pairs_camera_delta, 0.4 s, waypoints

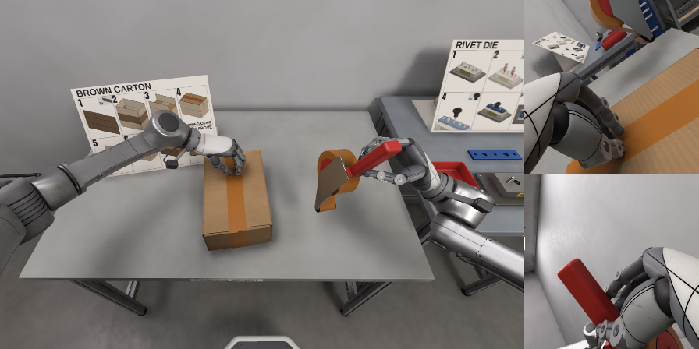R 217 -25 523, -99 10 -8, -11 -99 8, 17, tips 15 30 134, 28 66 136, 6 62 134, -11 57 130. L -87 -11 779, 25 58 78, -96 25 13, 4, tips 17 -40 134, 25 -60 136, 6 -61 135, -11 -61 131. Base. Head 0 52. Camera 1509, 0 -62 -79

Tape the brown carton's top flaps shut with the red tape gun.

R: position x=+54 y=-68 z=+57 rotation rx=-9.5 ry=+5.0 rz=+4.4 grip=-15 thumb thumb_x=-1 thumb_y=+44 thumb_z=-20 index index_x=-7 index_y=-28 index_z=-14 middle middle_x=+0 middle_y=-5 middle_z=-2 ring ring_x=+0 ring_y=-5 ring_z=-3 | L: position x=+0 y=+6 z=+6 rotation rx=-0.1 ry=+0.2 rz=-0.1 grip=+11 thumb thumb_x=-2 thumb_y=+11 thumb_z=+3 index index_x=+0 index_y=+0 index_z=+0 middle middle_x=+0 middle_y=+0 middle_z=+0 ring ring_x=+0 ring_y=+0 ring_z=+0 | base forward=+0 left=-1 turn_left=+0.0
